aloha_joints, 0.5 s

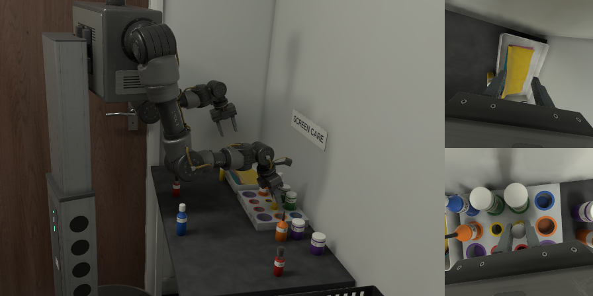R joints 11 2 -4 82 9 -69 5, 571 -281 76, 41 -8 -91, -17 -99 1, 24. L joints 25 -6 -8 86 5 -91 76, 621 154 199, 33 -10 -94, 89 -29 35, 55. Torso joints 917. Base. Camera -414 -1382 797, 51 78 -34, 85 -52 7
[0.429, -0.112, -0.132, 1.496, 0.093, -1.586, 1.327, 0.50, 0.198, 0.036, -0.071, 1.434, 0.162, -1.206, 0.081, 0.22, 0.917, 0.000, 0.000, 0.000]

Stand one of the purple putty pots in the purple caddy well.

[0.429, -0.112, -0.132, 1.496, 0.093, -1.585, 1.327, 0.50, 0.199, 0.036, -0.070, 1.432, 0.162, -1.205, 0.080, 0.32, 0.917, 0.000, 0.000, 0.000]
